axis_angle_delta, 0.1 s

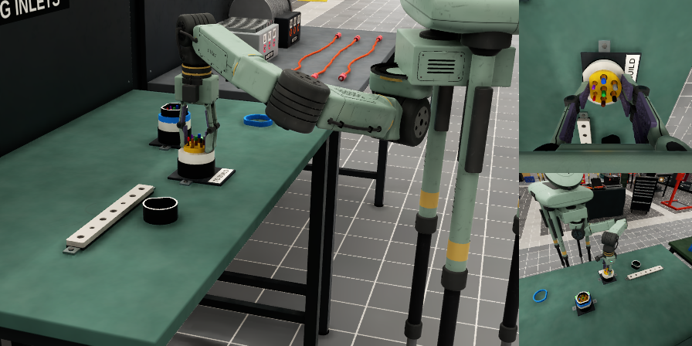R 660 -36 931, 0 0 -100, -95 30 0, 50. Base. Camera 546 1578 1460, -1 -94 -35, -100 1 2

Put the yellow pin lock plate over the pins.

rotation: -0.85 -0.52 -0.01 0.4; gripper: 6.3
